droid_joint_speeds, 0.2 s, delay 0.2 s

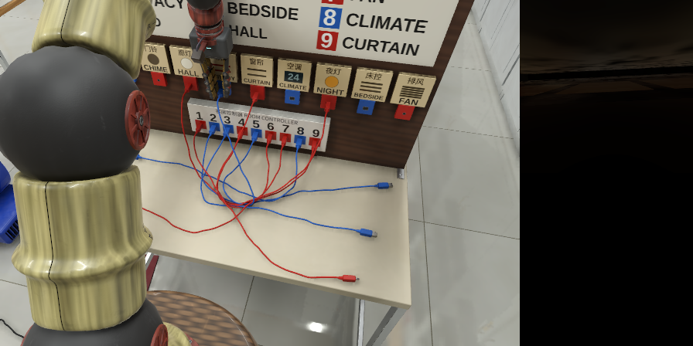R joints -7 34 22 69 -2 48 12, 762 79 233, 12 -1 -99, -8 -100 0, 23. Torso joints 313. Camera -42 -175 820, 66 12 -74, 17 -99 -1

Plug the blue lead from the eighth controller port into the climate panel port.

[-0.01, -0.11, 0.02, 0.09, 0.00, 0.00, -0.04, 0.82, 0.000]
